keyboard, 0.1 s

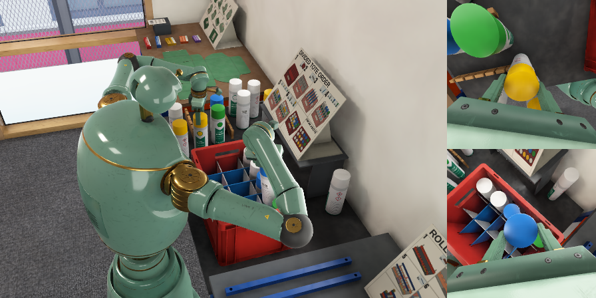R 157 920 1025, 24 88 42, 95 -11 -30, 63. L -98 1074 1505, 0 100 0, -16 0 -99, 63. Base. Camera 1264, 0 64 77, 100 -1 0

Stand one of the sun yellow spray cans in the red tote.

R> d8 f19 w3 k1 j2 x10 L> x10
